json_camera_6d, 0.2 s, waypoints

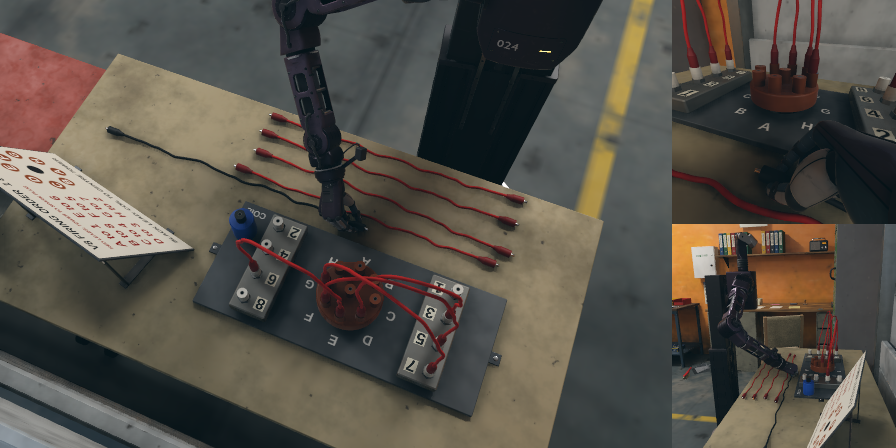R 42 1 1280, 56 54 63, -39 84 -38, 4, tips 13 27 105, 13 50 106, 5 37 60, -8 33 54, -18 33 48. Base. Camera 1178, -1 -41 -91
{"arm": {"position": [0.042, 0.001, 1.280], "rotation": [0.732, 0.028, -0.681, -0.386, 0.841, -0.380], "gripper": 0.004, "thumb": [0.013, 0.027, 0.105], "index": [0.013, 0.050, 0.106], "middle": [0.005, 0.037, 0.060], "ring": [-0.008, 0.033, 0.054], "little": [-0.018, 0.033, 0.048]}, "base": [0.000, 0.000, 0.000]}

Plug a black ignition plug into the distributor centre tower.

{"arm": {"position": [0.042, -0.002, 1.271], "rotation": [0.739, 0.028, -0.674, -0.382, 0.841, -0.383], "gripper": 0.000, "thumb": [0.016, 0.054, 0.093], "index": [0.018, 0.024, 0.093], "middle": [0.005, 0.036, 0.058], "ring": [-0.008, 0.033, 0.052], "little": [-0.017, 0.033, 0.047]}, "base": [0.000, 0.000, 0.000]}
